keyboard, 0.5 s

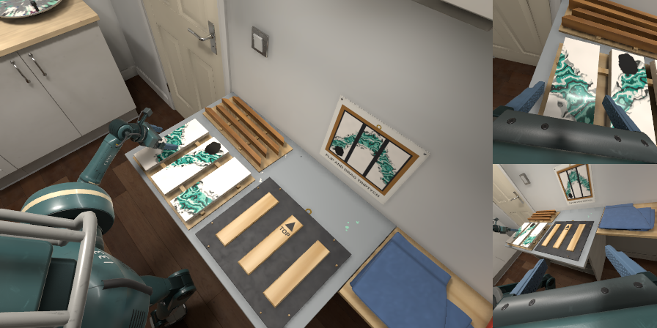R 74 652 -150, 24 48 84, 94 12 -33, 110. L -329 877 715, 50 75 43, 65 1 -76, 110. Base. Camera 958, 0 83 56, 100 1 0

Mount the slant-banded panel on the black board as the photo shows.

L> d10 f30 w6 l1
